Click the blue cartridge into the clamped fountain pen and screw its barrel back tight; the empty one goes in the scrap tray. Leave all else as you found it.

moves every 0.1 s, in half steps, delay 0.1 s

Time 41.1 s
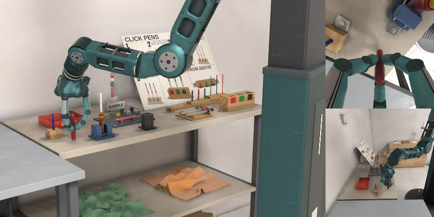C514 R434613641500600500564500423009t500488652i511506652m489506652e508558607

Ri489491493m511490493
Ri489491493m511490493
Ri489491493m511490493
R500504500i489491493m511490493
R500508502498500500500i489491493m511490493
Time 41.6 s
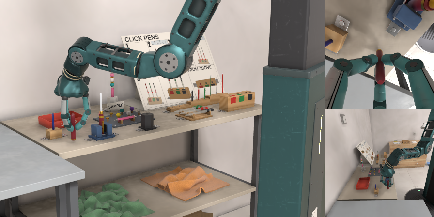C514 R434613641500600500564500423009t500488652i511506652m489506652e508558607

R500510502498500498500i489491493m511490493
R500510502498500498500i489491493m511490493
R500510500i489491493m511490493
R500510500498500500500i489491493m511490493
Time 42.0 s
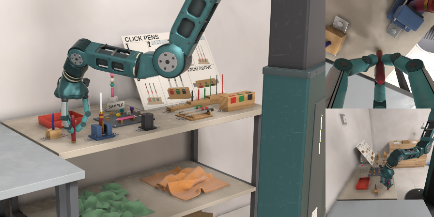C514 R434615641501600499564499423009t500488652i511506652m489506652e507558608

Ri489491493m511490493
Ri489491492m511489492
Rt500513493i486490490m513488491
R500504500t500511494i489491492m511489492
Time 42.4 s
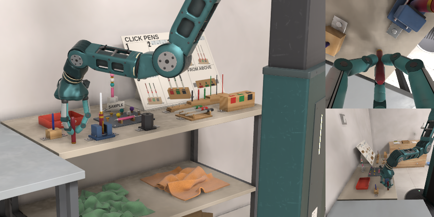C514 R434616641501600498564498423008t500488652i511506652m489506652e507558608

Ri489491493m511490493
Rt500505498i495496497m505495497
R502502500500498498500t500499500i500500501m499500500
Rt500499500i501500500
R500504500t500498500i501501500m499501500
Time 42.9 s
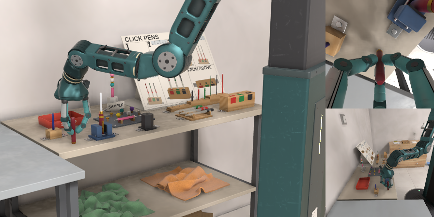C514 R434616641501600498564498423010t500487652i511507652m488507652e507558608

R500504500500502500500t500498500i502501500m498501500
R500500500t500496500i503502500m497502500
R500466500t500494500i506503500m494503500
R498420500
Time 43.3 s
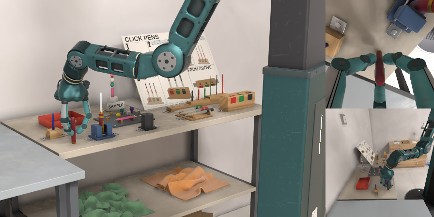C514 R434616641502600498564498423015t500484652i513508652m486508652e507558608

R498388500
R500380500
R510386507498502500500t500499500
R521398517498508500500
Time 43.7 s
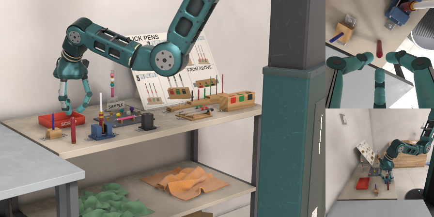C514 R434597641501600499564498423026t500479652i518510652m481511653e505557609

R540426532500520498500
R554452545502532498500
R565472554502540500500
R571482556502542500500
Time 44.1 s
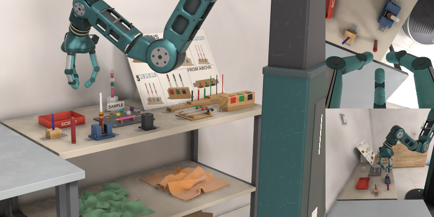C514 R441581647501600499553499415026t500478652i518511652m481511653e504555612

R559508547502532500500
R538538532502520498500
R519556515502510498500
R506556504
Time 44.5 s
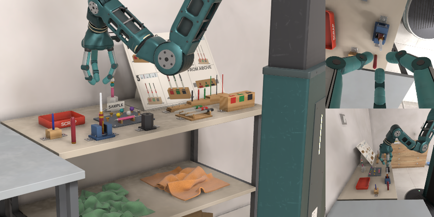C514 R453582656500600500533500406026t500478652i518511652m481511653e509558614

R500554500500502500500
R500550500
R500536500
R500516500
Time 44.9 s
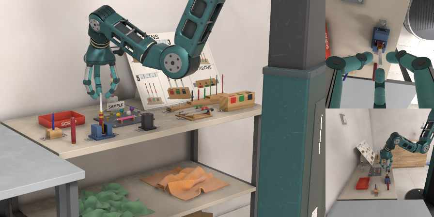C514 R453593657500600500530500405026t500478652i518511652m481511653e513560612

hold
hold
Rt500503500i497498500m504498500
R500500498500498500500t500504500i496498500
Rt500504500m505497500
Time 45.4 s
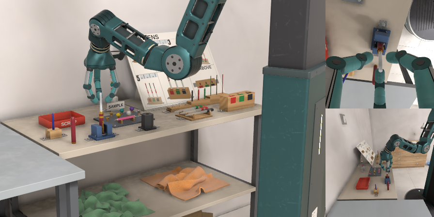C514 R453595657500600500530500405025t500479652i518510652m482511653e514560611

R500500498500500500500t500504500i496498500m505497500
Rt500504500i496498500m505497500
Rt500504500i496498500m505497500
Rt500504500i496498500m505497499
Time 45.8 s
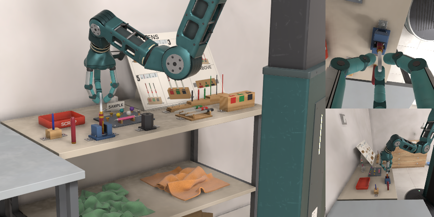C514 R453595657500600500531500405014t500484652i513508652m488507653e514560611

Rt500504500i496498500m505497499
Rt500504500i496498500m505497500
Rt500504500i496497500m500500501
Rt500501500i498499499m502499499
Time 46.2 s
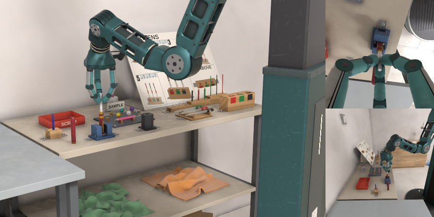C514 R453595657500600500531500405004t500489652i510506653m492505653e514560611

Rt500508495i488493492m513493491
R500498502t500515491i480489485m522488484
R500492502i480489485
R500488500t500516491i479488485m521488484
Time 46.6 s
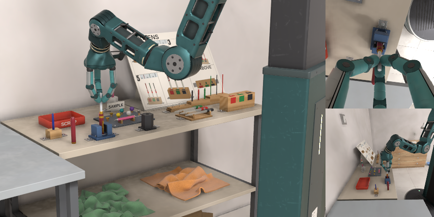C514 R453595657500600500531500405001t500490652i508505652m493504652e514560611

R500480500t500518489i477487483m523487482
R500464500t500515491i481489486m519489486
R496446504502500500500i481489487
R483446515508496504500
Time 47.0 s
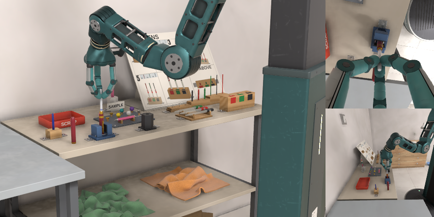C514 R453591657500600500531500405000t500491652i508504652m494503652e513559612

R470460526515492511500
R458482540525490515500
R449496547531488518500
R443506551533488520500t500516491i480488485m520488485
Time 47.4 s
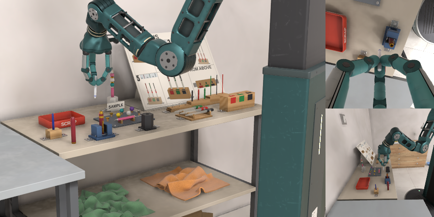C514 R448583662493599510535512407000t500491652i508504652m494503652e510558613

R443508551533488522500t500518489i477487483m522487483
R443508553533486522500t500520487i475485480m525486480
R443508553533486522500t500521487i474485479m526485479
R443508553535488524500
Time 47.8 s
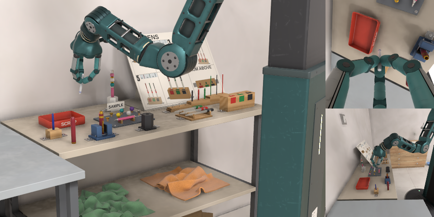C514 R436583673478593531539537416000t500491651i508504652m494503651e511558613

R445512553533488524500
R447524551529488520500
R451542547525490515500
R458568540515494511500
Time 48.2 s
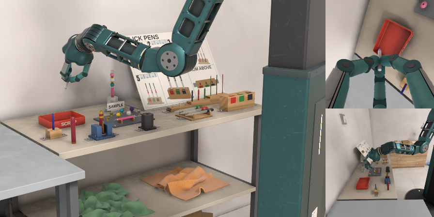C514 R424586685462580547538560430000t500491651i508504652m494503651e510558614

R466586530
R479566517502498502500
R492532506
Rt500519488i475485480m524486481
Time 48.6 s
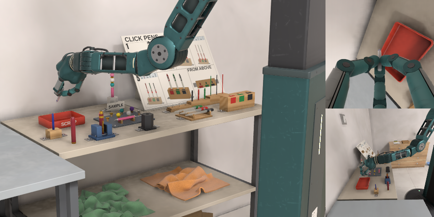C514 R417599691458574552538566435000t500491651i508504652m494503651e504554618

Rt500514491i481489486m518489487
hold
hold
R498526500t500515492
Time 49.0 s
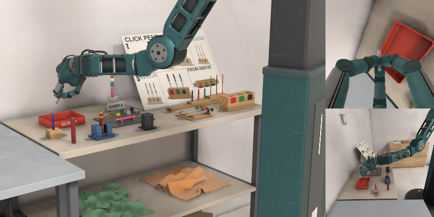C514 R417600691457574552538567436000t500491651i508504652m494503652e504554618

R498552500
R500566500
R500560502
R500546500
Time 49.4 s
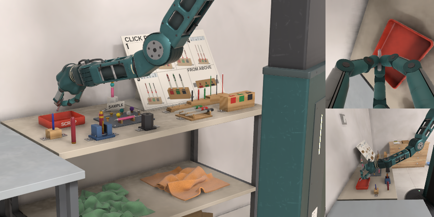C514 R416608692457574552538567436000t500490651i508504652m494503652e500551620

R498526500
R498512498
R500502500
hold
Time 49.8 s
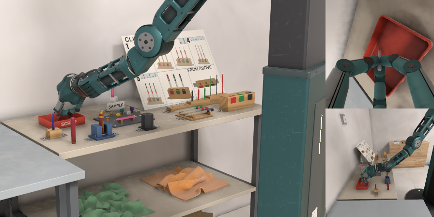C514 R416615692457574552538567436000t500490652i508504652m494503652e495547623

hold
Rt500511494i486491491m514492491
Rt500504498i495497497m505497497
Rt500499500i501500500m499500500
R500500500t500499500
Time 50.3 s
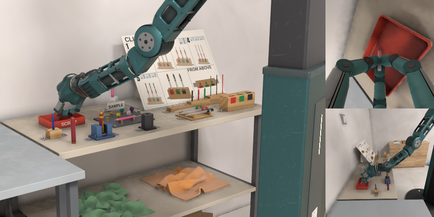C514 R416615692457574552538567436001t500490652i508505652m494504652e495547623

Rt500498500i501501500m499501500
Rt500498499i501501499m498501499
Rt500494500i505503500m494504500
R500496500t500493500i506504500m492505500
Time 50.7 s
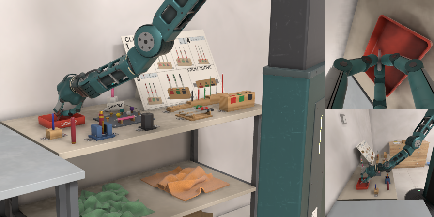C514 R416615692457574552538567436007t500487651i510506652m491505652e495547623

R500474500t500495501
R500448498
R501440490496500498500
R499446480490502493500
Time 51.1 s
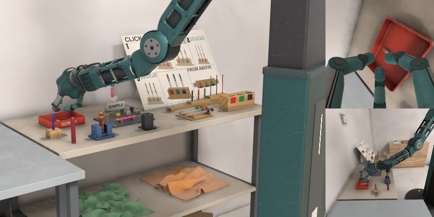C514 R416608691457574552537566435021t500481652i516509652m484509652e499551621

R500456472487504489500
R496466460479504485500
R497476446473504480500
R495480440469506476500
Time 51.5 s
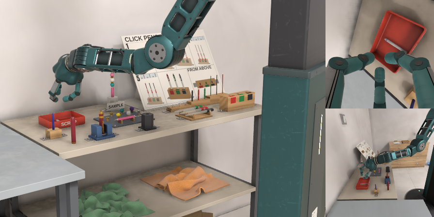C514 R416600685465583543540555427021t500481652i516509652m484509652e502553617

R495480438467506476500
R495478438467506476500
R497480438467506476500
R497480438469506476500
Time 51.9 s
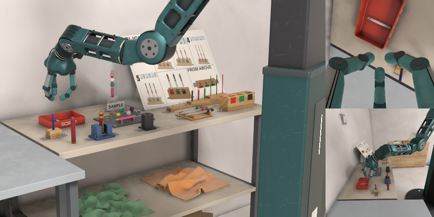C514 R416596671481595525544531416021t500481652i516509652m484509652e497550616

R495480442469506476500
R497490446471508478500
R497504454473506480500
R500532472
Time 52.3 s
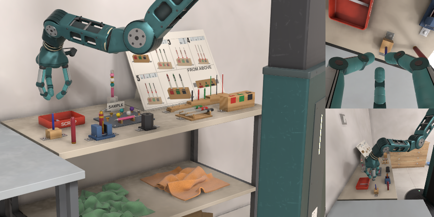C514 R416594659497600505543506410021t500481652i516509652m484509652e488544617

R501548490494502496500
R502538496
hold
R498500500
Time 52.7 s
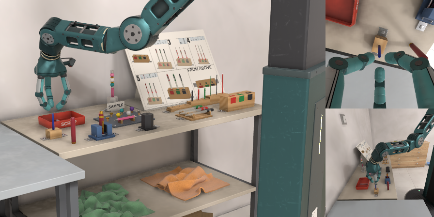C514 R416601656501600500542500409021t500481652i516509652m484509652e485541617

hold
hold
R500516502
R500534502
R500544502
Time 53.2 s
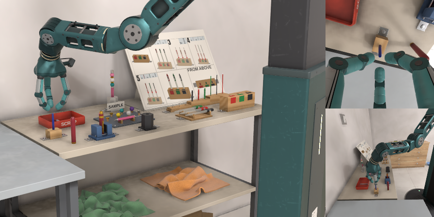C514 R416602656500600500542500409021t500481652i516509652m484509652e485541617

R500544500
R502546500
R502544500
R500526500
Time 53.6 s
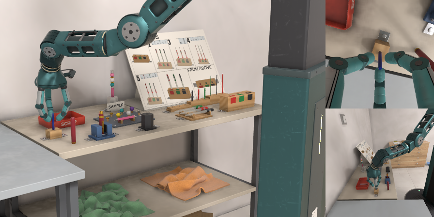C514 R416611656501600500542500409021t500481652i516509652m484509652e484539618

hold
hold
hold
Rt500503500i498499500m502499500
R500502500t500505500i496498500m504498500
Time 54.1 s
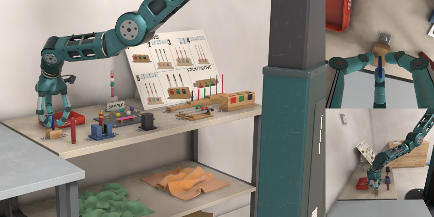C514 R416614656500600500542500409021t500481652i516509652m484509652e483538618

Rt500505500
Rt500505500i496498500m504498500
Rt500505500i496498500m504498500
Rt500505500i496498500m504498500
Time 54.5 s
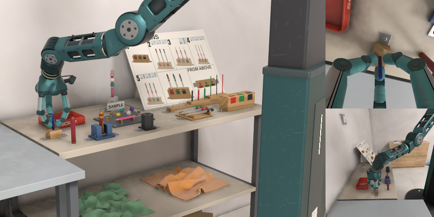C514 R416615656500600500542500409012t500487652i513507652m487507652e483538618

Rt500505500i496498500m504498500
Rt500505500i496498500m504498500
Rt500503498i497498498m503498498
R500498500t500508495i489494493m511494493
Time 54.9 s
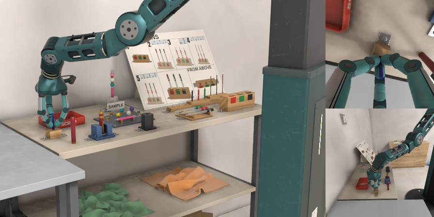C514 R416615656500600500542500409004t500492653i510506653m490506653e483538618

R500486500t500513491i482490487m518490487
R500472500t500515491i480489486m519489486
R500464500m519489487
R500460500
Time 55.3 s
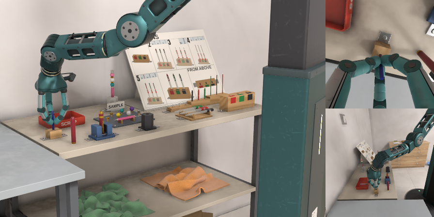C514 R416612656500600500542500409001t500493651i508505652m492505651e484539618

R500444500
R502428500
R510420501
R526426501500502500500
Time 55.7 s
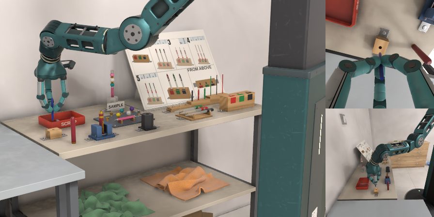C514 R416601656500600500542500409000t500493651i508505652m492505651e485541617

R556448501500506500500
R584474501498508498500
R600492502498510498500
R604498504500510498500
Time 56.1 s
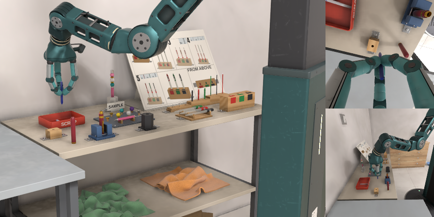C514 R426589656500600500539500408000t500493651i508505652m492505651e493548616

R606502504500510498500
R600504502500508498500
R576510502498508498500
R548516503
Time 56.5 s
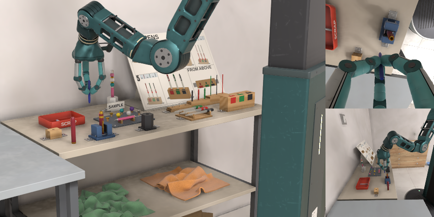C514 R447589657499600501533501406000t500493651i508505652m492505651e508557613

R520514501
hold
hold
R500500500
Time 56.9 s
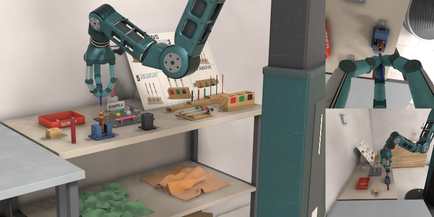C514 R453591657500600500531500405000t500493651i508505652m492505651e512559612

hold
R500506502
R500512502498500498500
R500516502496500498500
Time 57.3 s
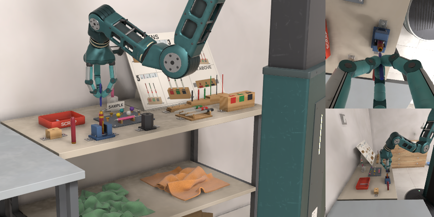C514 R453592657501600500531499405000t500493651i508505652m492505651e512559612

R500514502496500498500
R500510500
R500504500498500500500
hold
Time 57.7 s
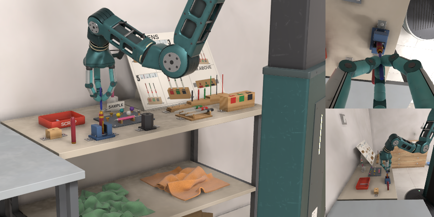C514 R453595657502600497531497405000t500493651i508505652m492505651e512559613

hold
Rt500513493i480490487m519490487
Ri480490487m519490487
R498504500i480490487m519490487
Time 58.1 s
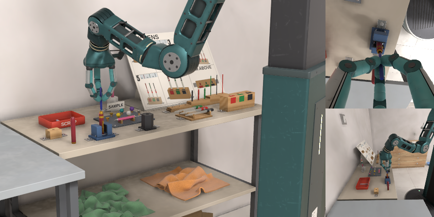C514 R453595657502600497531496405000t500493651i508505652m492505651e512559613

R498508500i480490486m519490487
R500510500i480490486m519490487
R500510500i480490486m519491487
R500510500i480490487m519491487
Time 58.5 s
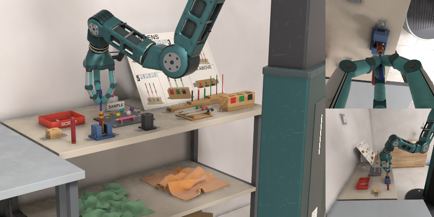C514 R453596657502600497531496405000t500493652i508505652m492505651e512559613

R500510500i480490487m520491487
R500510500i480490487m520491487
Ri480490487m520491487
Ri480490487m520491487
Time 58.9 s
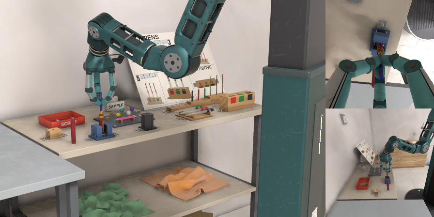C514 R453598657502600497531496405000t500493652i508505652m492505651e513559612

Ri480490486m520491487
Ri480490486m520491487
R500502498t500515491i477489484m523489484
R500504498t500517489i475488481m525488482
R500508500i475487481m525488481
R502510500t500517489i475487481m525488481
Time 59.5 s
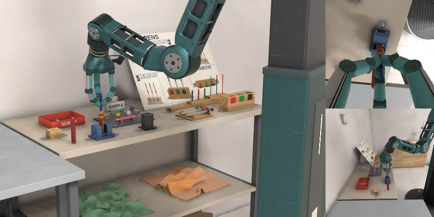C514 R453599657502600497531496405000t500494651i508505651m492505651e513559612

R502514500i475487481m525487481
R502518500i475487481m525488482
R500520500i475488482m525488482
R500524498i475488482m525488482
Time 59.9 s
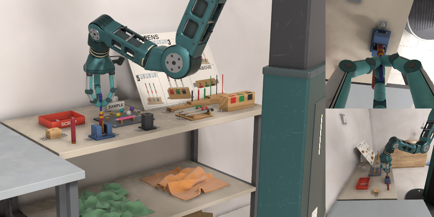C514 R453599657501600497531497405000t500494651i508505651m492505651e513559612

R502528498i475488482m525488482
Rt500518489
hold
hold
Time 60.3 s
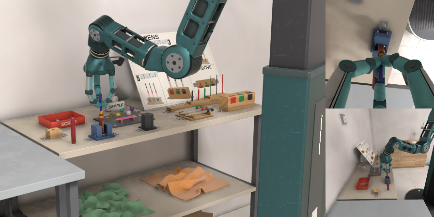C514 R453600657501600498531498405000t500494651i508505651m492505651e513559612

R502516496
R502508496
R502500498
R502494498
